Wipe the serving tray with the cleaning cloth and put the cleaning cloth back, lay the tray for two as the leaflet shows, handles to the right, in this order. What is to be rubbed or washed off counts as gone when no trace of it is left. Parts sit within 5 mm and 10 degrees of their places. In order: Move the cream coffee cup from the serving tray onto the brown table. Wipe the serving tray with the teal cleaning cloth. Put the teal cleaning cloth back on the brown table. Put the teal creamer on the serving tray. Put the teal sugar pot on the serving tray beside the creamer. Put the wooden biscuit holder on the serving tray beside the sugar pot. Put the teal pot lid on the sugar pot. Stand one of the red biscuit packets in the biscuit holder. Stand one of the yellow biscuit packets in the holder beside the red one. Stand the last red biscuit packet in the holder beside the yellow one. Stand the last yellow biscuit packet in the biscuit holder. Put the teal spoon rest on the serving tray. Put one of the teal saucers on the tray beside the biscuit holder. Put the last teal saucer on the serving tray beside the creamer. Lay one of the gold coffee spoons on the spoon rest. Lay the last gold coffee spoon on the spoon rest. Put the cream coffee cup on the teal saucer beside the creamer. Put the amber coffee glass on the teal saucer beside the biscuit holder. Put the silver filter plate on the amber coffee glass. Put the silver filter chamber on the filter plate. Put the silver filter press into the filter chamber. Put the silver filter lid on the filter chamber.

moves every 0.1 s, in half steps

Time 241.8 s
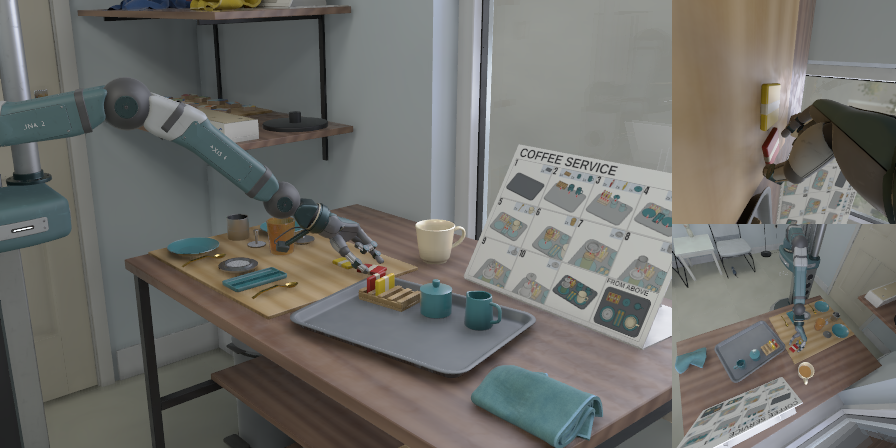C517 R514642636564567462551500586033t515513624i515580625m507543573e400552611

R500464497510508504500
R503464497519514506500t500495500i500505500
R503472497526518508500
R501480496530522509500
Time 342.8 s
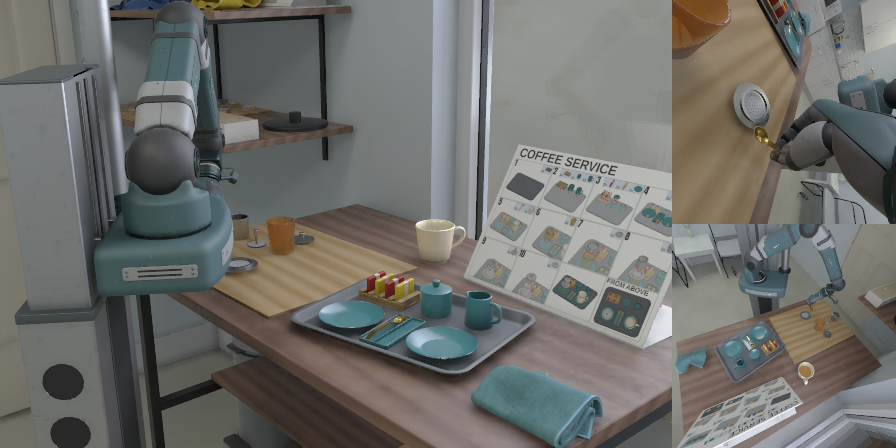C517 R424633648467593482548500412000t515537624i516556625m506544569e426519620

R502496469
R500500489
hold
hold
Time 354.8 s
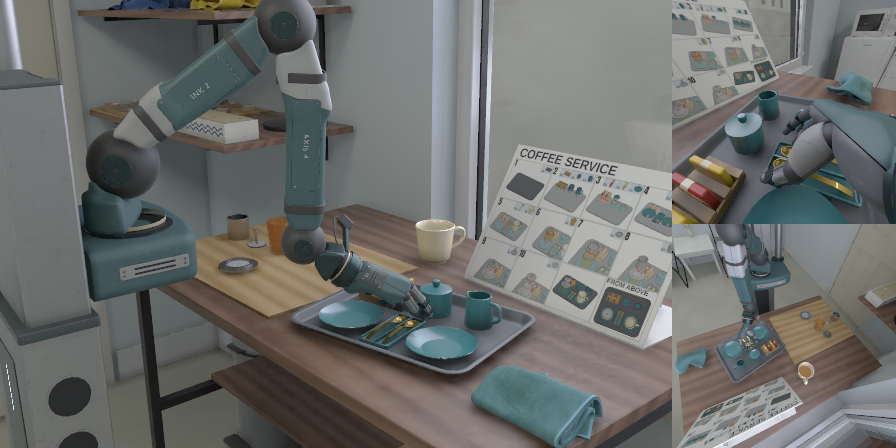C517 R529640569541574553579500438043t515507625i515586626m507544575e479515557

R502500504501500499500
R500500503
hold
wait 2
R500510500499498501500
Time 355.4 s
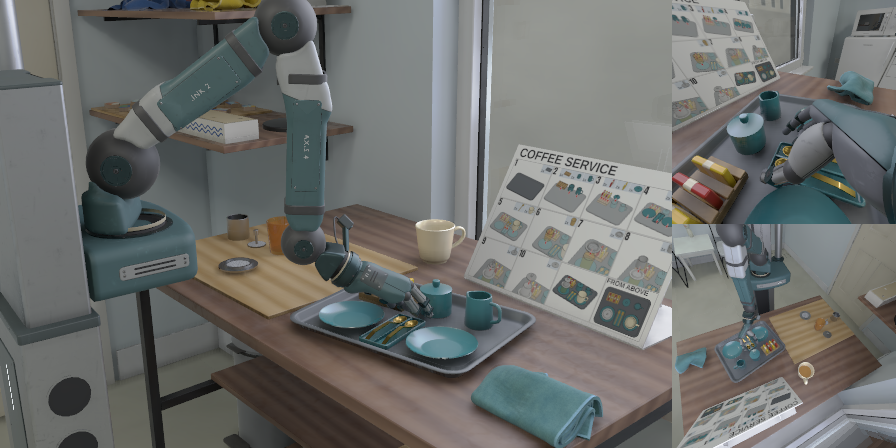C517 R529640569542574553579500438043t515507625i515586626m507544575e480516557

R500518500497498503500
R500520500
R500514500
R500510500
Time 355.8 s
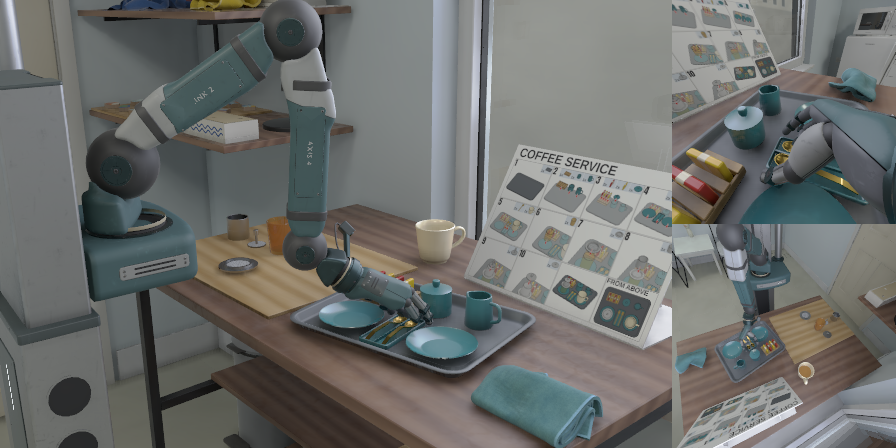C517 R529644569540575553579500439043t515507625i515586626m507544575e482518557

hold
R500502500
Rt500504500i500496500
hold
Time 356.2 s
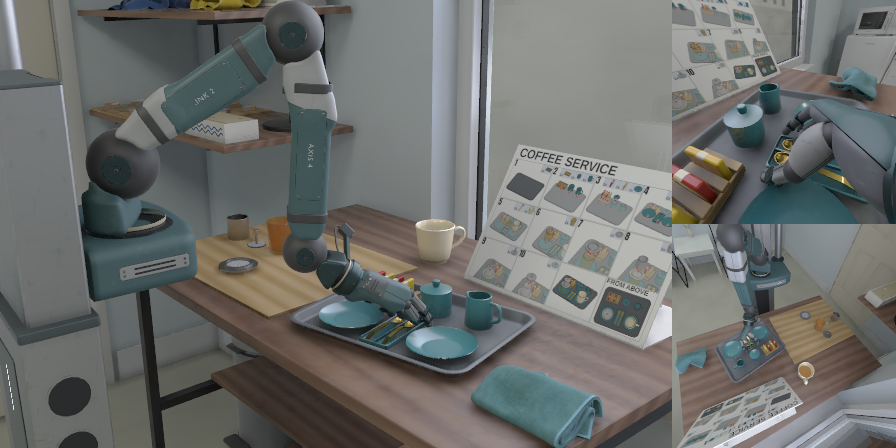C517 R529645569540575553579500439041t515508625i515584626m507544575e482519557

Ri500496500
Rt500503500i500495500
Rt500499500i500499500
Rt501505500i501494500m500500499
Rt501511499i501489499m500500497
Rt501515499i501486499
Rm500500497
Rt501516498i501485498m500500497
Rm500500497
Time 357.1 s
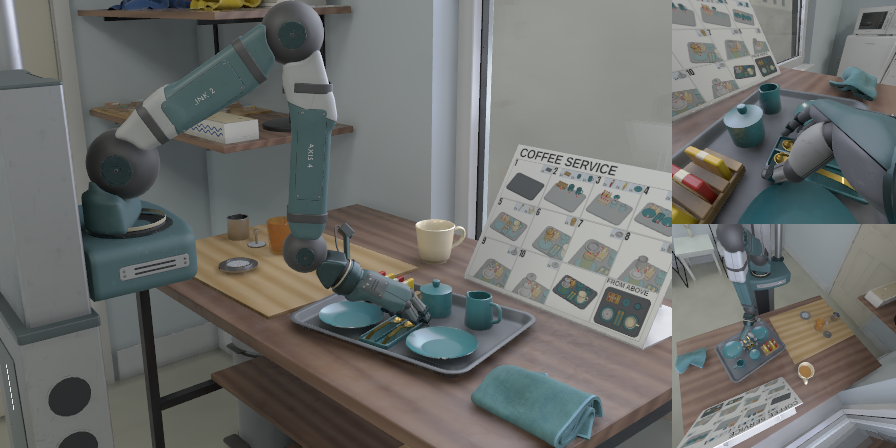C517 R529645569540575553579500439036t515511625i515581626m507544570e482519557

Rm500500497
Rm500500497
hold
R501502499m500500497
R503502497
R503500497501502499500t500515498m500500497
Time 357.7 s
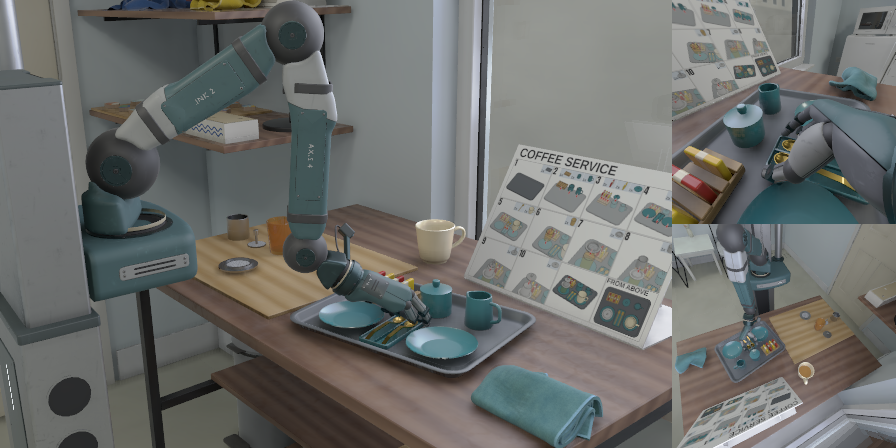C517 R529645569540575552579500439036t516511624i515580625m507544565e482519557

R503500497
R504502496501502499500
R504502496501502499500
R504500496501502499500
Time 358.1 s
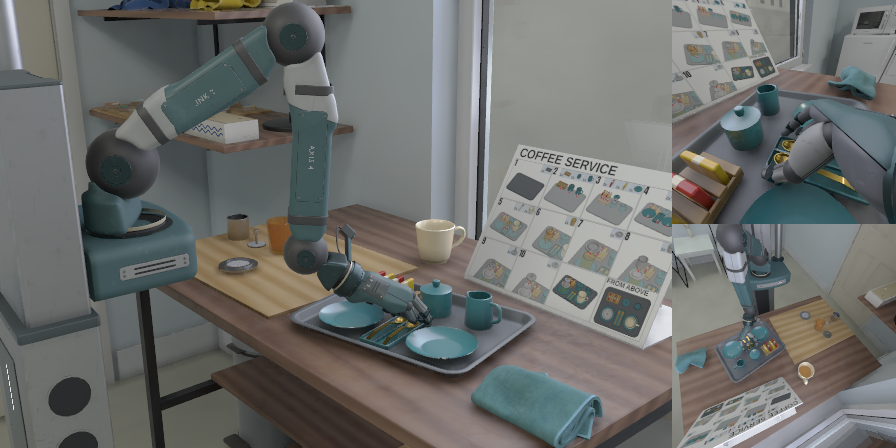C517 R530645569542574553578500438036t516511624i515580625m507544563e483520557

hold
hold
R500500500501500499500
hold
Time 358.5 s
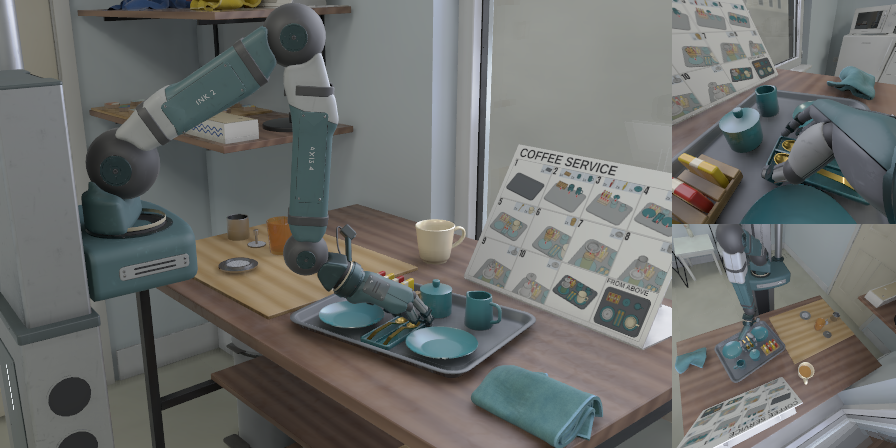C517 R530645568543573553578500437036t516511624i515580625m507544563e483520557

hold
R500502500500500500500t500512499i501489499m500501499
Rt500504500i500496500m500501500
Rt500499500i500501500m500499500
Rt500497500i500503500m500499501
Rt500496500i500504500
hold
Ri500503500m500500501
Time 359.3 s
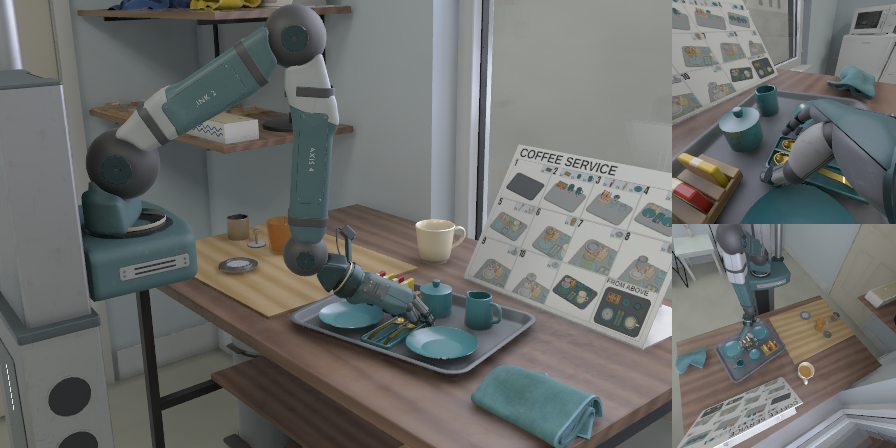C517 R530645568543573553578500437043t515507624i515585626m507544564e483520557

Rt499500500m500500505
R500496500t500501500m500499507
R500486500m500499507
R500474500m500500506
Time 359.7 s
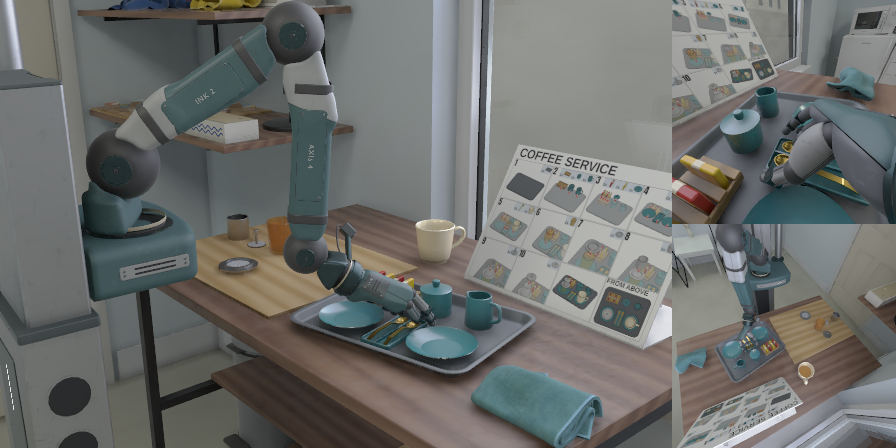C517 R530644568543573553578500437043t515507624i515586625m507543570e482519557

R500460500
R500456500
R500470500
hold
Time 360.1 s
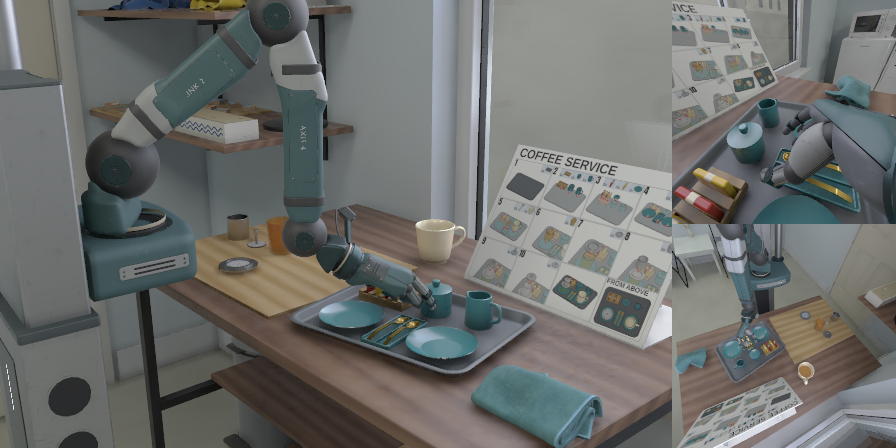C517 R530636568543573553578500437043t516507624i515586625m507543574e477512556

hold
R500500500
hold
Rt499498500i501503500m499500504
Rt499492501i502510501m499503521
Rt500485500i504512500m498524542
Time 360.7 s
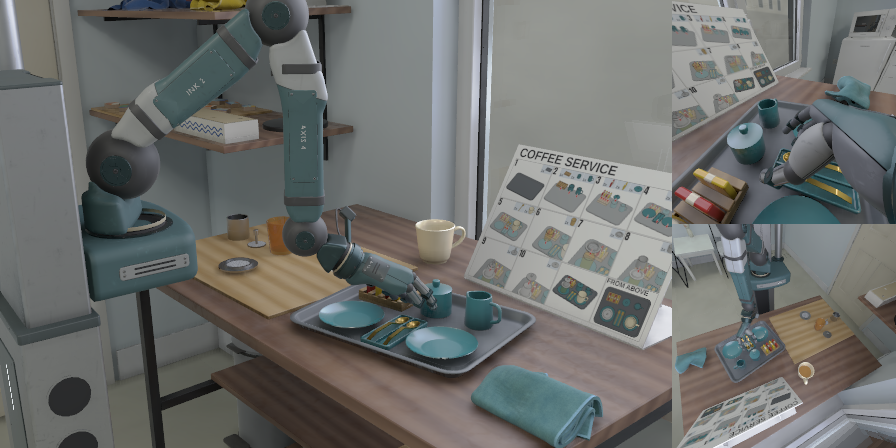C517 R530636568543573553578500437047t515505625i516590626m506543580e477512556

Rt500484498i505515498m498555545
Rt500488498m499553529
Rm500540509
Rm500518500
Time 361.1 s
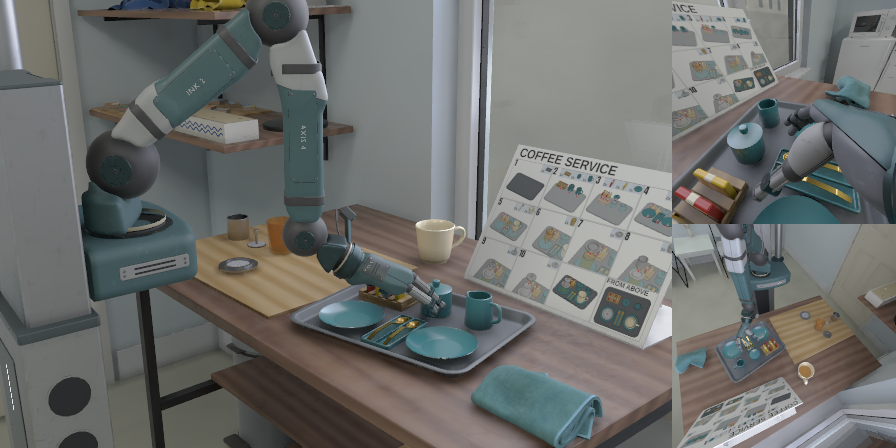C517 R530636568543573553578500437096t515488623i521605624m504598626e477512556

Ri500501500m500509500
hold
R501488501
R502458504499498501500
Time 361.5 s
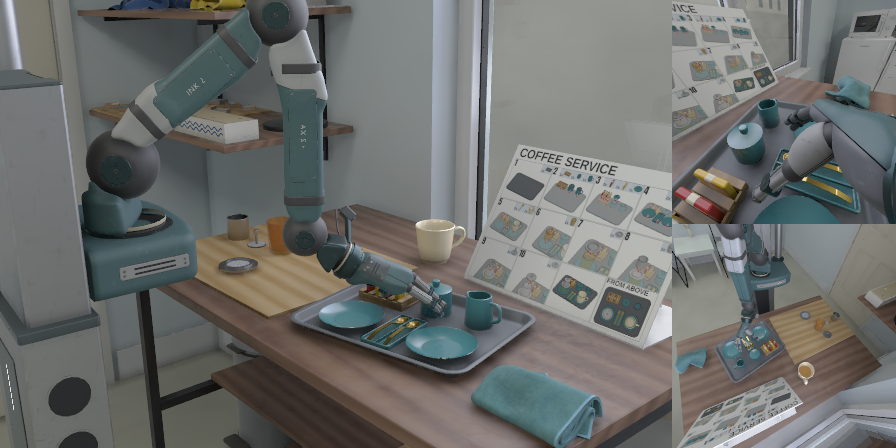C517 R530636568543573553578500437096t515487623i521606624m504607625e476511556

R505430515494492503500
R508416535487482505500
R513420550482474508500
R516438559479470511500
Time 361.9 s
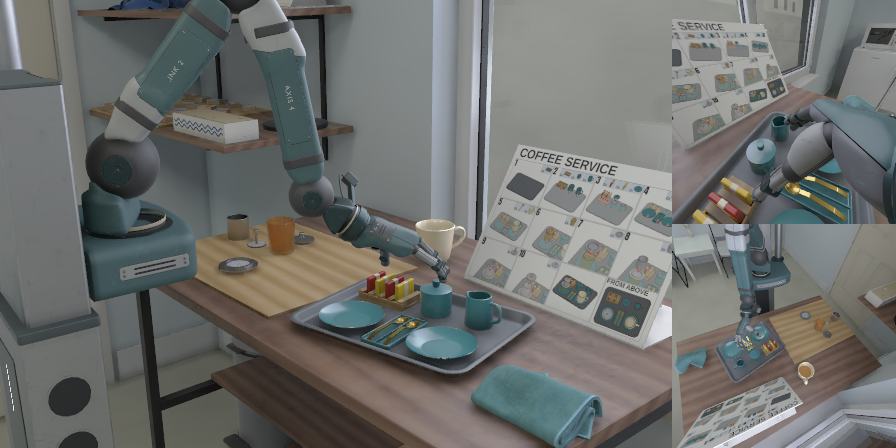C517 R531622573537577552583498444096t515487623i521606624m504607625e461498558

R518460563479468511500
R518478566479468511500
R516486567479468511500
R516492567479468508500
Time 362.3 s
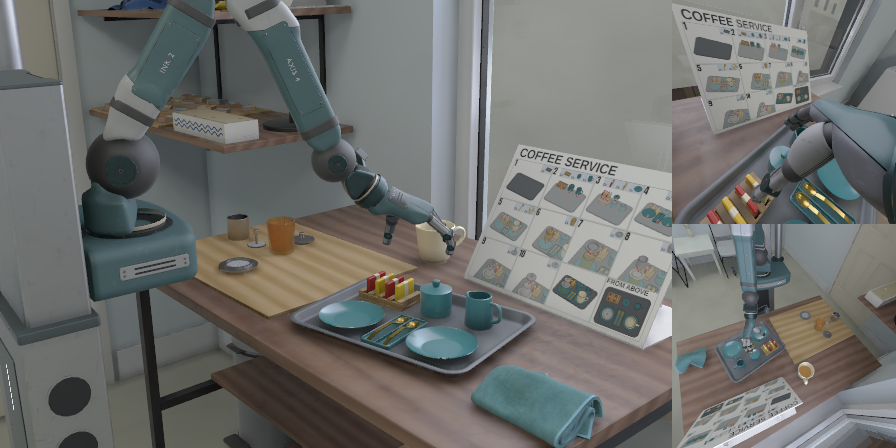C517 R534615585519587545593498464096t515487623i521606624m504607625e454494562

R516496565479468508500
R516498567479468508500
R516498567479468508500
R515498569480466506500
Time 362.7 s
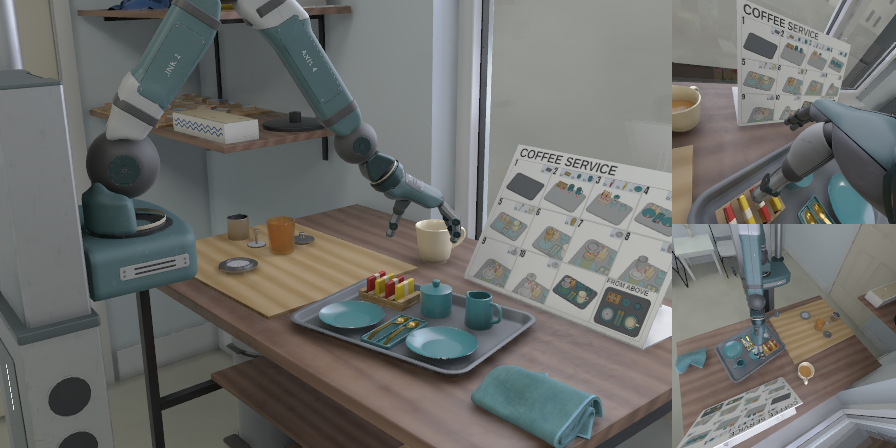C517 R538614600503595532599501490096t515487623i521606624m504607625e456496566

R515498569480466506500
R514500567480466506500
R514500567480466506500
R515500569482468505500
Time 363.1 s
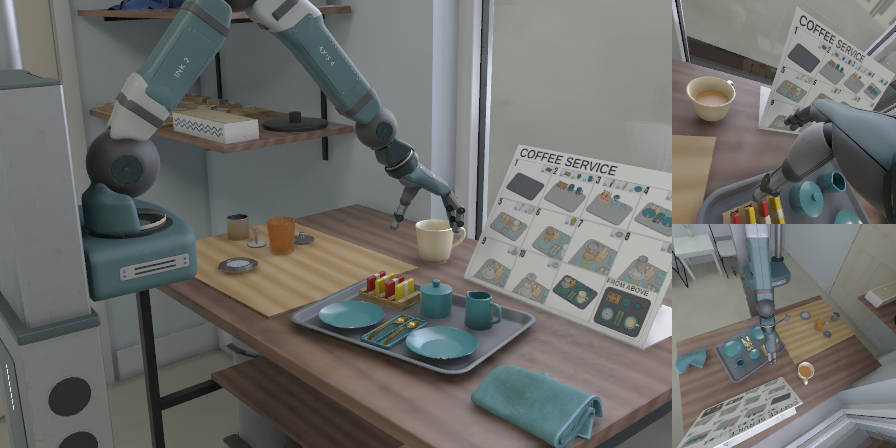C517 R540614611493598519599505511096t515487623i521606624m504607625e459499572

R515498569482468505500
R515498569482466505500
R515498569482466505500
R515500569482466505500
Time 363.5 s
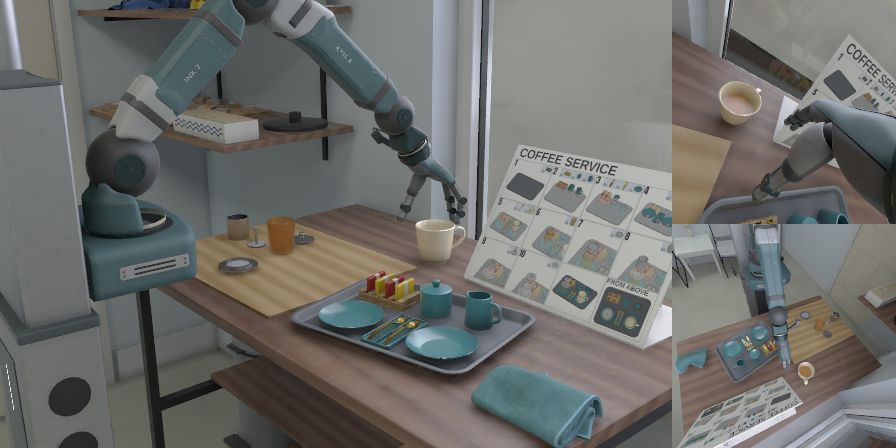C517 R544614626485599501592513536096t515487623i521606624m504607625e464505579

R512500569483466506500
R512500569485466505500
R512502569485464505500
R514504570485464505500
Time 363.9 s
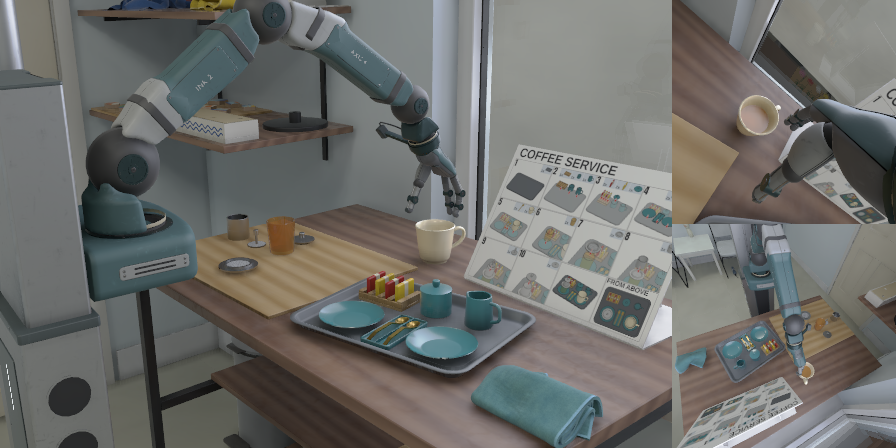C517 R547614639483597485580523556096t515487623i521606624m504607625e469514588

R514506570485466505500
R514510570485466505500
R512516566485466505500
R511528562487468505500
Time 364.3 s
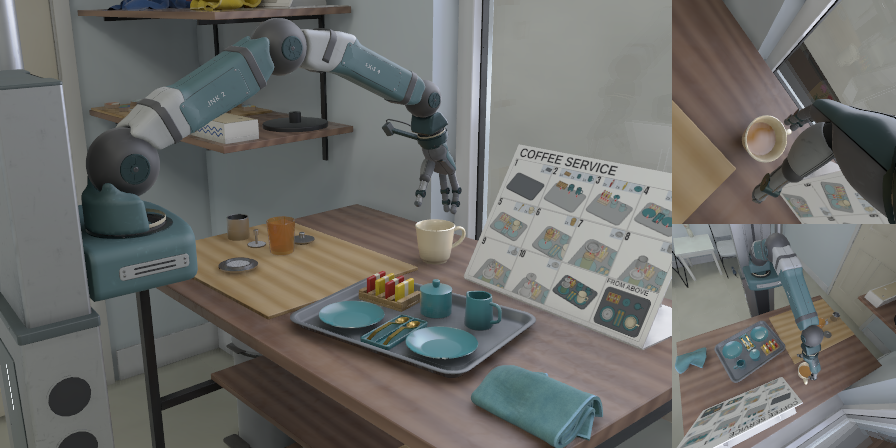C517 R550616653485594469562533571096t515487623i521606624m504607625e474529597

R509530549490476505500
R505524527496486502500
R502514510
R500506503
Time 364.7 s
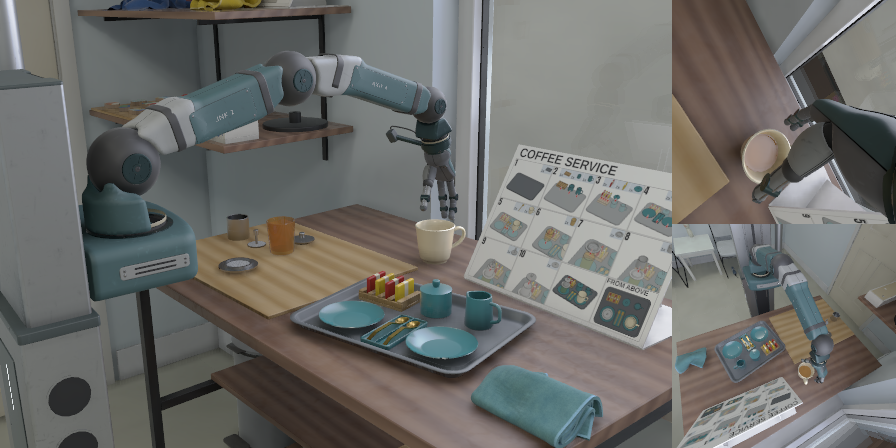C517 R551621659487592463553538576096t515487623i521606624m504607625e477542602

R501504501500500500500
hold
hold
R499500499
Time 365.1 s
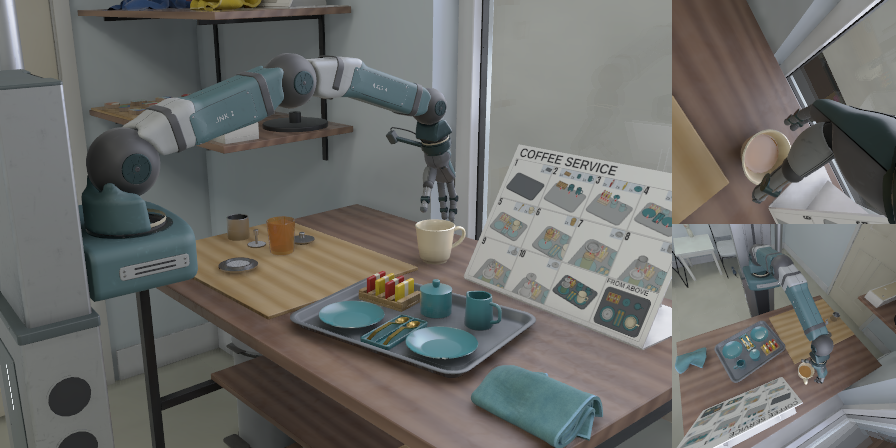C517 R551622659487592463553538576096t515487623i521606624m504607625e477542602

hold
hold
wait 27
R500502500
R497518492
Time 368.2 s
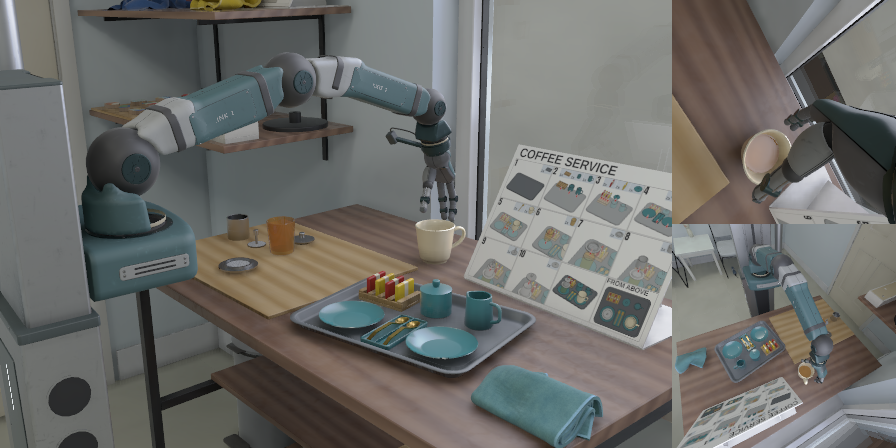C517 R551622659487592463553538576096t515487623i521606624m504607625e477542602

R495536485500502500500
R494544480
R494540483
R495532487
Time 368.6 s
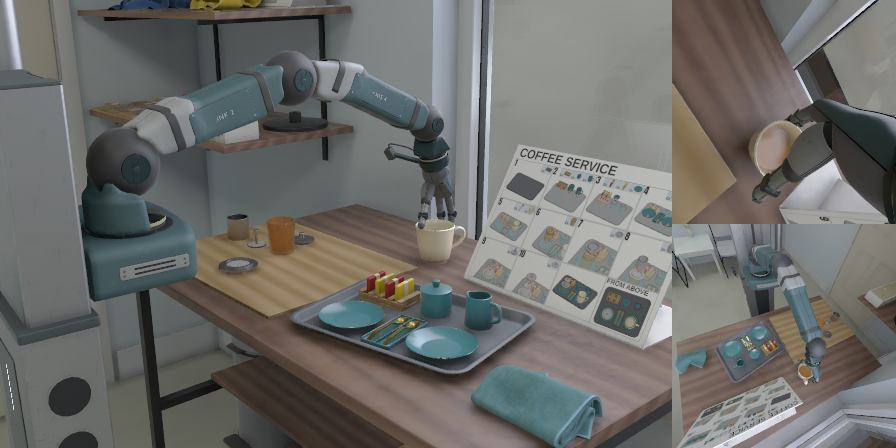C517 R550631656487592463554538576096t515487623i521606624m504607625e477541601

R498522490
R498512493500502500500
R500504497
hold
Rt500510502i500492502m500495500
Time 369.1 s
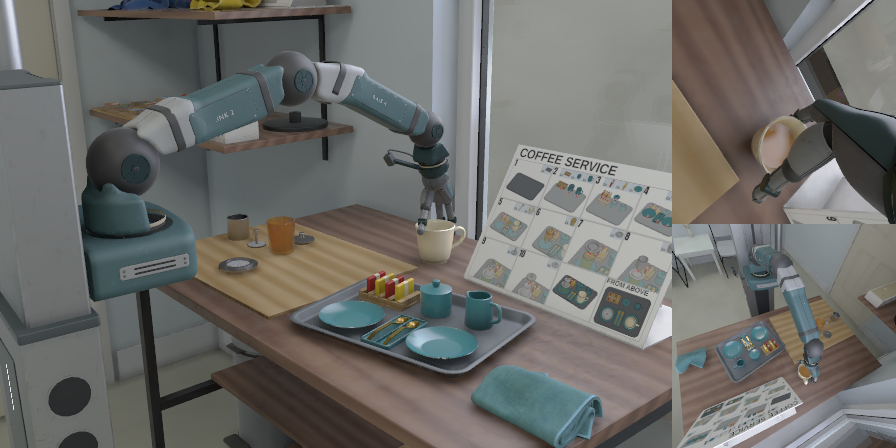C517 R549633655487592464554538575096t515487623i521606624m504607625e478541601

Ri500491502
Ri500492501
Rt500505500i500501500m500495500
Rt500499500i500502500
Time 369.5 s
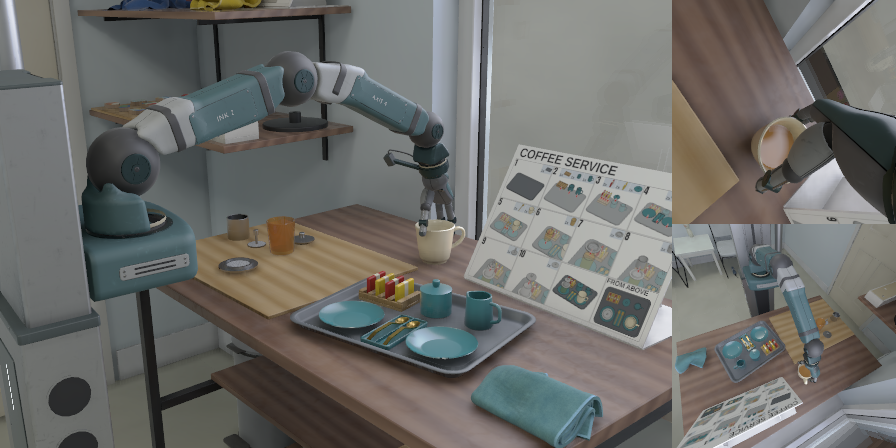C517 R550633655487592464554538575089t515497625i521599625m504601625e478542601

Rm500495500
Rm500495500
Rt500513501i500492502m500496500
Rt501527501i500483503m500493500
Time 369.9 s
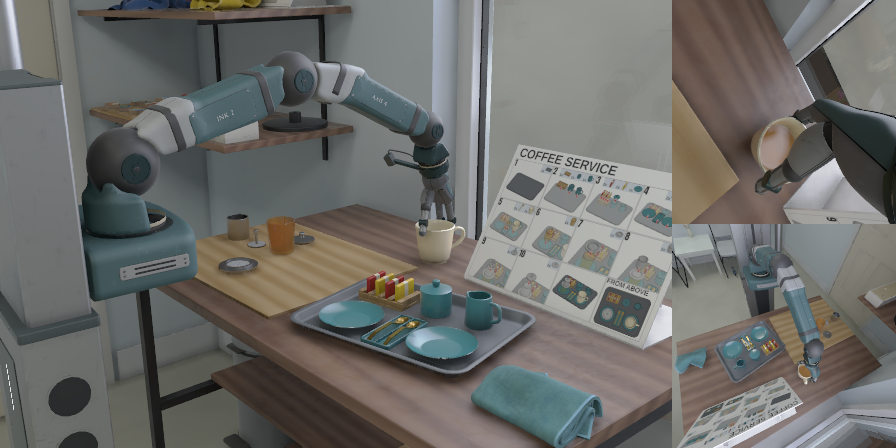C517 R550633655487592464554538575087t515497625i521600626m504598625e478542601

Rt502538498i499476502m500488500
Rt501535498m500487500
hold
Ri499477502m501486500
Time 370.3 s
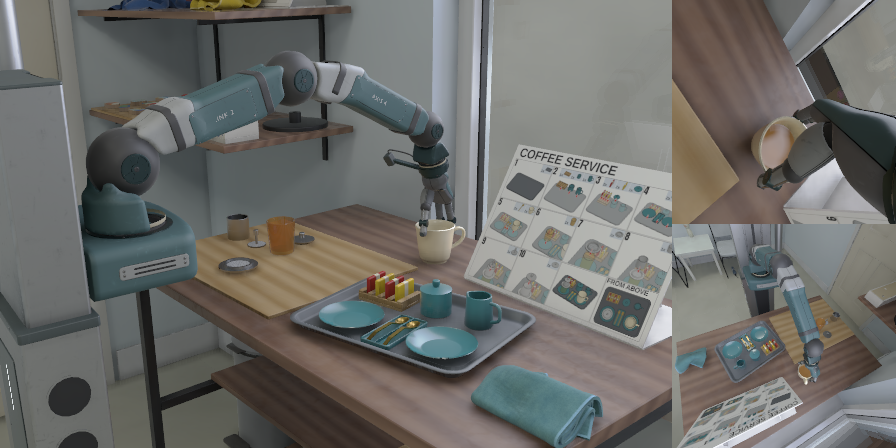C517 R549633655487592464554538575082t515501625i521598626m504598625e478541601

hold
hold
R500476500
R500454500
